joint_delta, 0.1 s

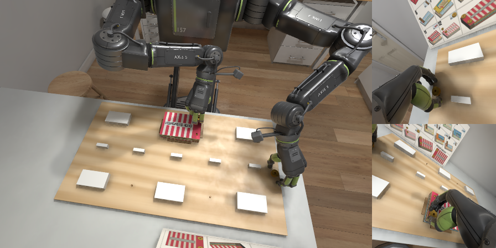R joints 90 0 -102 113 56 -100 126, 369 68 57, -1 1 -100, 98 -22 -1, 13, tips 16 33 124, 24 58 124, 6 64 125, -10 43 56, -22 42 51. L joints 92 58 -110 101 49 -66 89, 540 340 28, 0 -1 -100, -86 -50 0, 40, tips 15 -19 124, 24 -74 125, 6 -74 125, -10 -40 66, -22 -39 60. Torso joints 336. Base. Camera 777 59 636, -54 -6 -84, -14 99 2

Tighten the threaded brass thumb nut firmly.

R505518493520482532458502t500498500i500502500m500502500r500500500l501500501 Li500500500m500500500r500500500l500500500 B500500500
